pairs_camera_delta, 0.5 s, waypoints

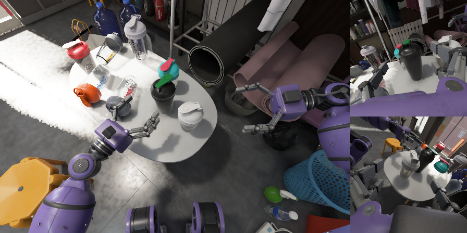R 214 -23 490, -95 13 28, -4 -95 31, 127. L -112 -33 518, 58 -71 39, 81 55 -22, 115. Camera 1026, 0 -47 -88

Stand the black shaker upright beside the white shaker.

R: position x=+0 y=-1 z=+1 rotation rx=-0.1 ry=+0.5 rz=-0.3 | L: position x=+0 y=-1 z=-2 rotation rx=+0.0 ry=+0.0 rz=+0.2
